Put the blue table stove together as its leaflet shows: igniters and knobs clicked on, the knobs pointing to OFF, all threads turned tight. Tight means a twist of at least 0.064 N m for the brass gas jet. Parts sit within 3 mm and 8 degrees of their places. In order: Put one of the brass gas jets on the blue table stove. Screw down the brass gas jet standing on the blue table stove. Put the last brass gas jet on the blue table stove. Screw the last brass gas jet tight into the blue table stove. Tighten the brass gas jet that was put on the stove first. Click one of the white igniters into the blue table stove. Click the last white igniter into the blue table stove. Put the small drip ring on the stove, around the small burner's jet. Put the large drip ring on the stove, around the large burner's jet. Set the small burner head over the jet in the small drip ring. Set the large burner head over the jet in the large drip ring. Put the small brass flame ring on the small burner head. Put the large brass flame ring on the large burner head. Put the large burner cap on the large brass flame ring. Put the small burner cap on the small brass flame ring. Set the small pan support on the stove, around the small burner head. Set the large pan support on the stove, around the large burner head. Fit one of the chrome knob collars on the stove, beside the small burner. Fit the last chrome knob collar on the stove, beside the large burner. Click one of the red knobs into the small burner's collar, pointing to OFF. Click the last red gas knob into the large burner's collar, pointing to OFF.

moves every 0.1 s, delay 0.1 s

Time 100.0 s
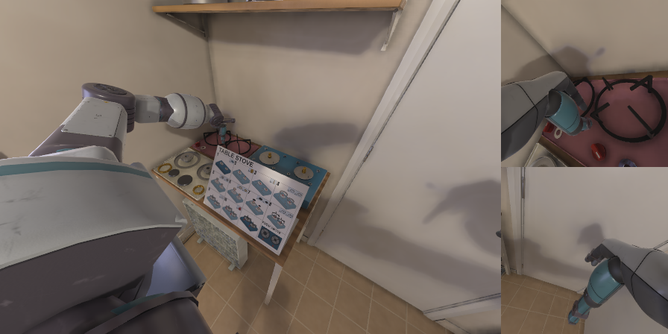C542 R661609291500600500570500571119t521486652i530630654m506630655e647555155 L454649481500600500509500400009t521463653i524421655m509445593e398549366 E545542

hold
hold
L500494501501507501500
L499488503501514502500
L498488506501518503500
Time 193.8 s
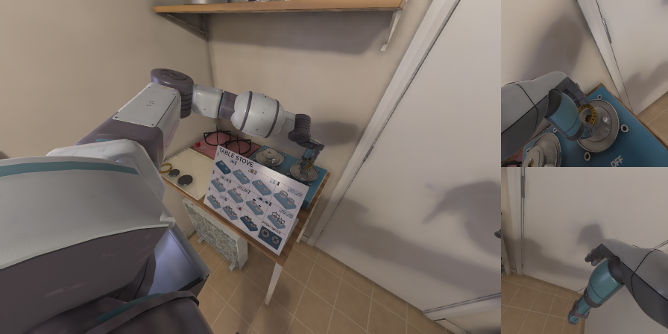C542 R661610291500600500570500571119t521486652i530630654m506630654e647555155 L568634406500600499429500429051t522478654i531407655m506406655e440544379 E545542

L500500499
hold
hold
L496502497504500496500
L493505493507500493500
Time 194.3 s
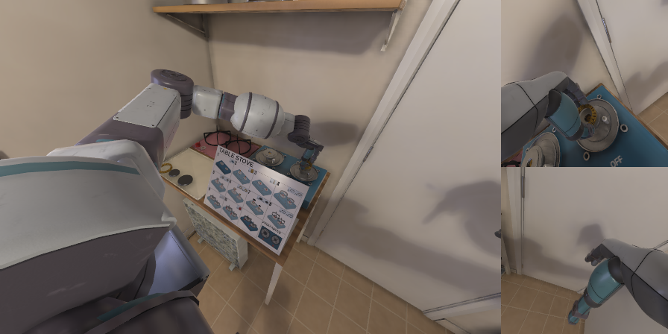C542 R661610291500600500570500571119t521486652i530630654m506630654e647555156 L568634406501600500429500429051t522478654i531407655m506406655e438544379 E545542

L492507493506500494500
L497506496
L502504501500500499500
L505503503499500501500
L506501505498500502500
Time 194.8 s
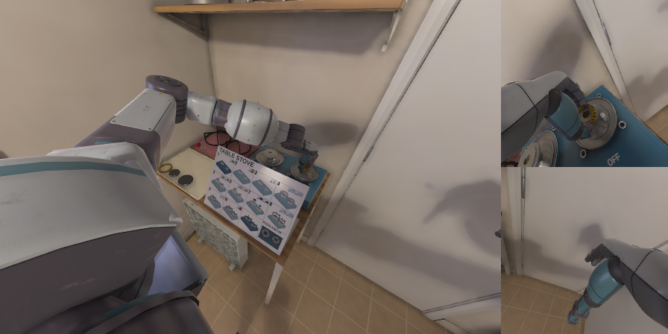C542 R661610292500600501570500571119t521486652i530630654m506630654e648555156 L567637405508600506430510430051t522478654i531407655m506406655e435548379 E545542

L505500505498500502500
L503501504497500503500
L501501501496500503500e510493502
L501501501496500503500
L501501500497500503500
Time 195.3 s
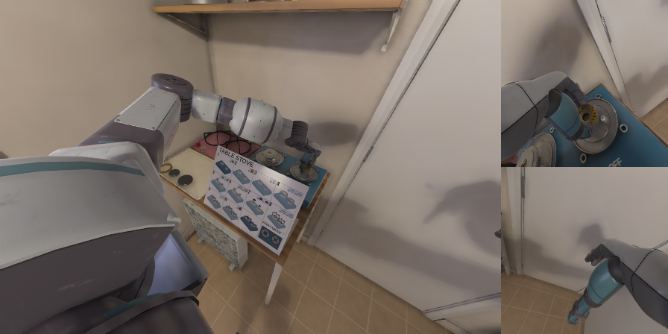C542 R661610291500600500570500571119t521486652i530630654m506630654e647555156 L568638406503600501429503429051t522478654i531408655m506406655e440545380 E545542

L500501499
L499500499
hold
hold
hold
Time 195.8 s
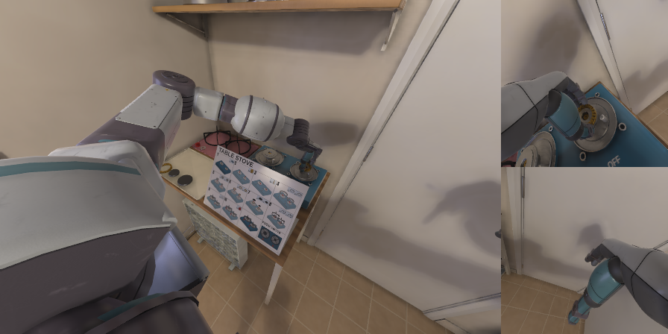C542 R661610291500600500570500571119t521486652i530630654m506630654e647555155 L568638406501600499429500429051t522478654i531407655m506406655e440545380 E545542

hold
L500501500t500491499i499504499m500504499
Lt500499500i500500501m500501500
Lt500501500i500499500m500499500
L500500500
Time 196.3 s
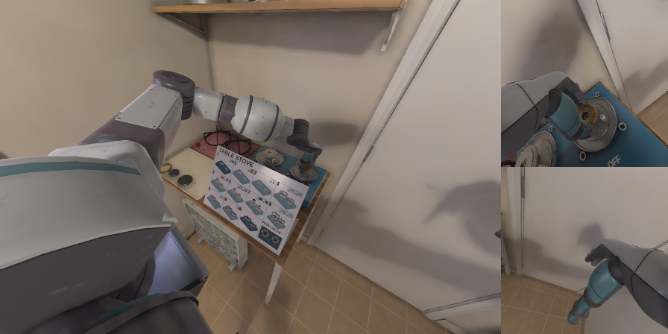C542 R661610291500600500570500571119t521486652i530630654m506630654e647555156 L568638406501600499429500429055t522480654i530406655m506404655e440545380 E545542

Lt500501500i500499500m500499500
Lt500501500i500499500m500499500
Lt500505500i500495500m500495500
Lt500506500i500494500m500494500
Lt500504500m500496500
Lm500499500
Li499500500m500501500
L498493500500499501500t500503500i499497500m500498500
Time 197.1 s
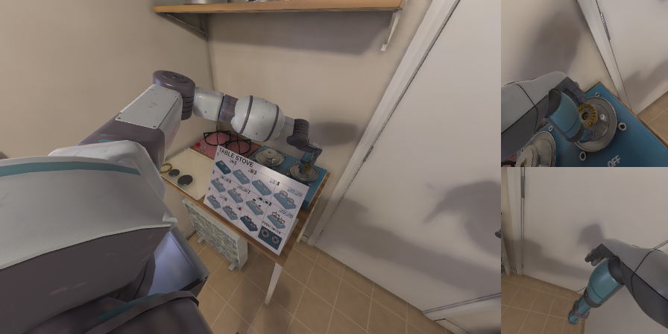C542 R661610291500600500570500571119t521486652i530630654m506630654e647555155 L568638406501600499429500429066t522485654i530399655m506399655e440545380 E545542

L494480502t500506500i500493500m500494500
L482473505500498500500t500509500i500490500m500491500
L464477510500497499500t500508500i500492500m500491500
L450487514501496499500e454495490
L444494516501497500500e450497487
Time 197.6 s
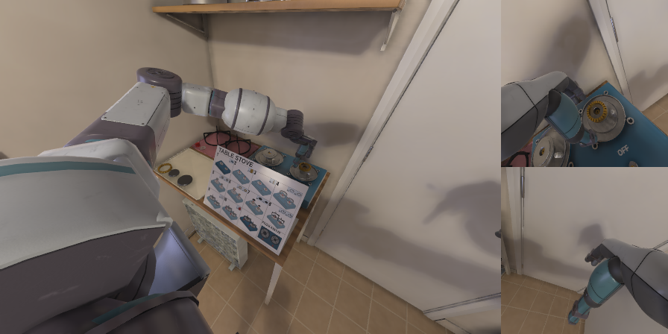C542 R661610291500600500570500571119t521486652i530630654m506630654e647555156 L558629408501600500432500427085t522495654i530389655m506389655e431542378 E545542

L444498516500497500500e452500485
L445500516500496500500e452503483
L446500516501496500500e454503481
L445501515501496500500e455504479
L444499516501495500500
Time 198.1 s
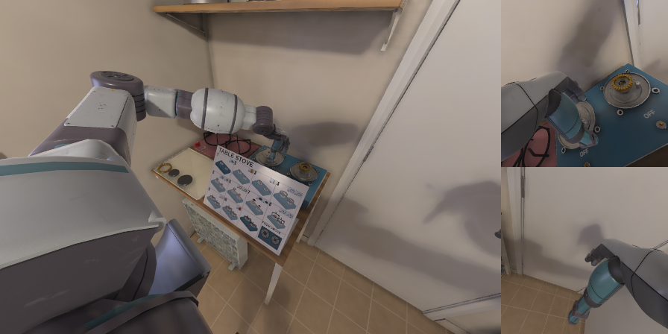C542 R661610291500600501570500571119t521486652i530630654m506630654e647555155 L528628417502600502437503422088t522496654i530388655m506388655e402543368 E545542

L443502516500495500500
L444501516500495500500
L445500516501496500500
L445500515501496500500
L445500515501495500500
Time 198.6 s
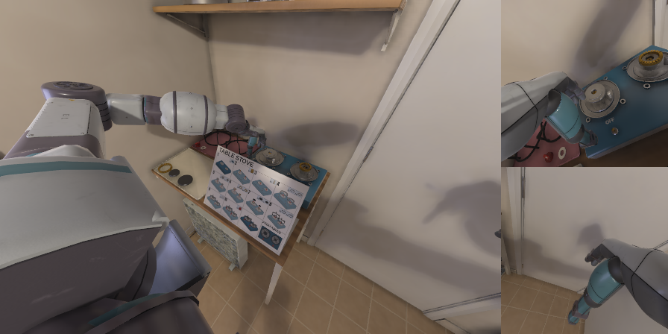C542 R661610291500600500570500571119t521486652i530630654m506630654e647555155 L499628425502600503444504418088t522496654i530388655m506388655e382546355 E545542

L445500516501495499500
L445500516501495499500
L444501516501495500500e472505473
L445500515501495500500e474506473
L445503514501495500500e477507474
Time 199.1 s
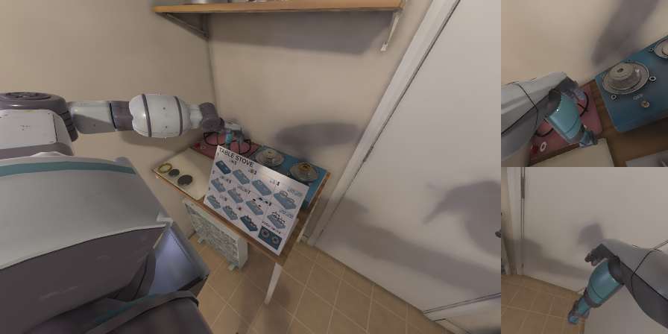C542 R661610291500600501570500571119t521486652i530630654m506630654e647555155 L474628432503600505450506413088t522496654i530388655m506388655e370546343 E545542

L445502514501495499500e478504474
L443509512501495500500e481504476
L443511511501495500500
L446512510501495500500
L446513510501495500500
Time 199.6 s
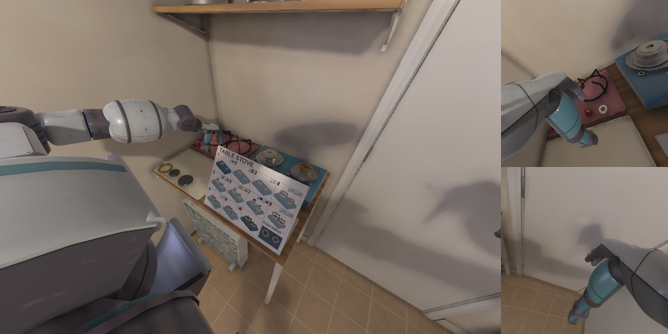C542 R661611292500600500570500571119t521486652i530630654m506630654e647555156 L444633439503600507459508409088t522496654i530388655m506388655e358550329 E545542

L446515509501495500500e488504481
L445516508501496499500
L445516508501496499500
L445515508501496500500
L446516508501496500500e494501490
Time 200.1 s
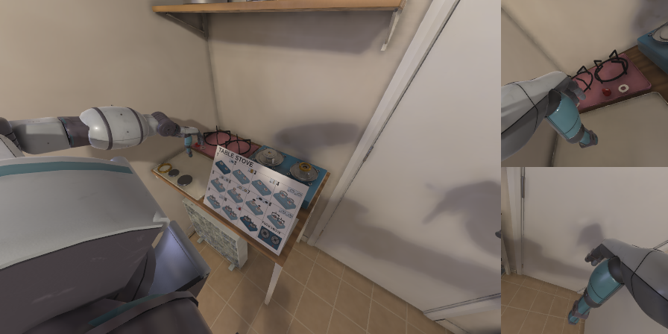C542 R661610291500600501570499571119t521486652i530630654m506630654e647555155 L418639443504600509465509407088t522496654i530388655m506388655e353550321 E545542

L445517508501496500500e494503489
L445516508502496500500e496503493
L446516508501496500500e498503496
L449515507501496500500e498506496
L455512507501497500500e499509498
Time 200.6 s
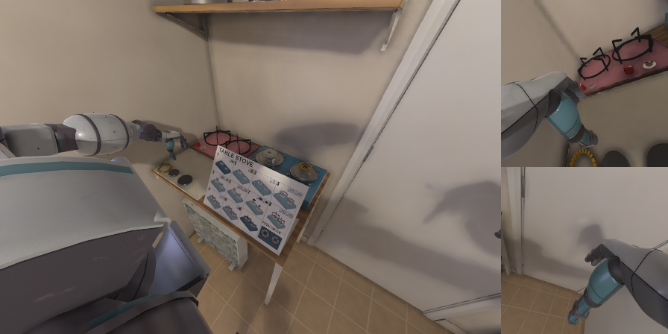C542 R661610291500600500570500571119t521486652i530630654m506630654e647555155 L391648446504599510471511405088t522496654i530388655m506388655e351550317 E545542

L463510505501497500500e499509498
L473509504
L484504503
hold
L498501500
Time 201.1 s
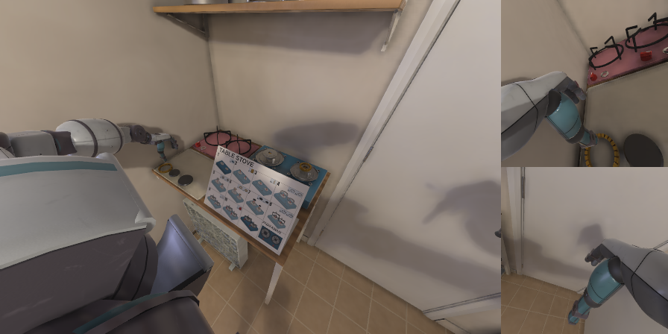C542 R661610292500600500570500571119t521486652i530630654m506630654e647555156 L377652449504599511474512404088t522496654i530388655m506388655e351555316 E545542

hold
hold
L500510500
L500520501
L499526501
L500524501
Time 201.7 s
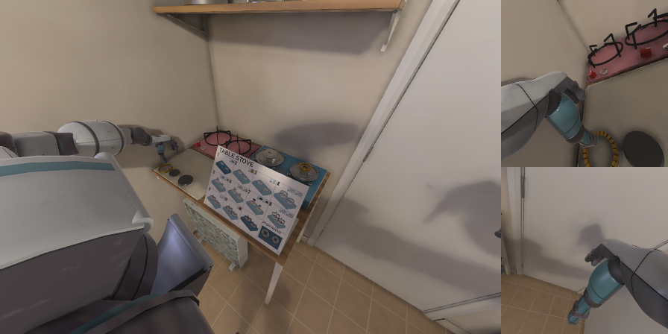C542 R661610292500600500570500571119t521486652i530630654m506630654e647555156 L377657449504599511474512404088t522496654i530388655m506388655e352557319 E545542

L500518500
L501512500
L503505501
L505502503
L509500505
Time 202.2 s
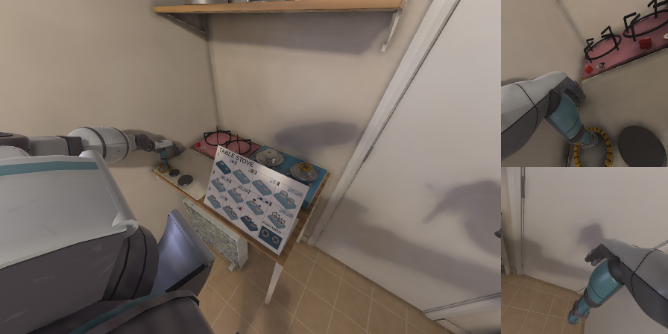C542 R661610292500600500570500571119t521486652i530630654m506630654e647555156 L378664450504599511474512404088t522496654i530388655m506388655e354558322 E545542

L511501507
L513500508
L512500508
L510500507
L508499505t500500499
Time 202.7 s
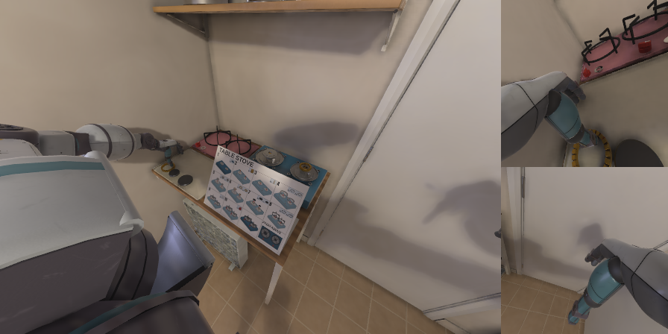C542 R661610292500600500570500571119t521486652i530630654m506630654e647555156 L382664453504599511474512404088t521496654i530388655m506388655e357556326 E545542

L503492502
L500485499
L496481492
L492482483498500501500e487495480
L488488474495500502500e486495477
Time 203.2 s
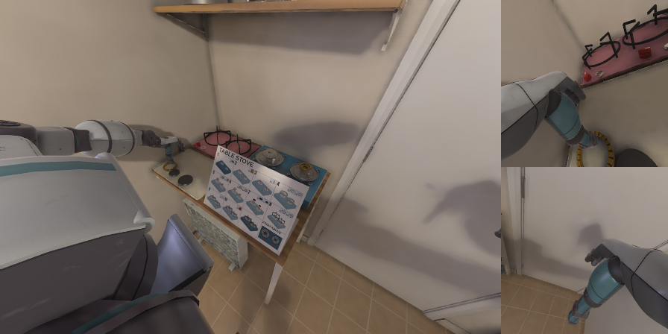C542 R661610292500600500570500571119t521486652i530630654m506630654e647555156 L383659452504599511474512404088t521496653i530388655m506388655e354553322 E545542

L487496469492500502500e487498477
L488500471492500501500e489497480
L491501478494500501500e493496488
L494502487496500501500e496497492
hold
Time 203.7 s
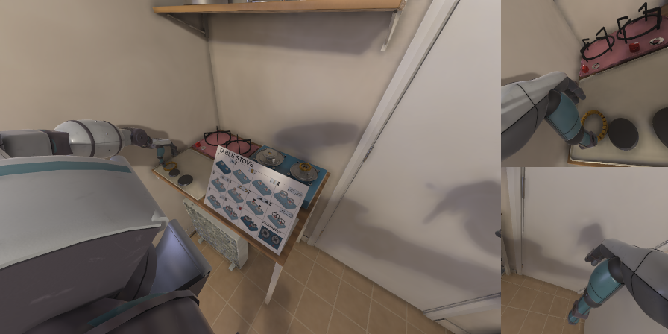C542 R661610292500600501570499571119t521486652i530630654m506630654e647555156 L378656439501600501474502403088t521496653i530388655m506387655e350552315 E545542

hold
hold
hold
L499508500
L499517500
